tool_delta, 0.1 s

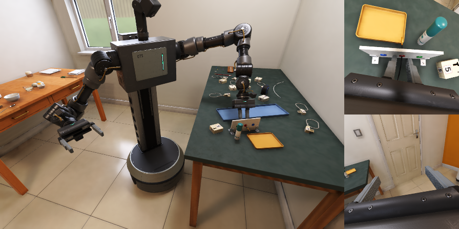R -347 415 464, 77 7 -63, -63 -3 -77, 110. L 386 535 732, -1 81 -59, -100 1 3, 24. Base. Camera 588, -2 55 84, 100 3 0

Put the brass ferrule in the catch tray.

R500500500 L514500472503497494500 B500500500
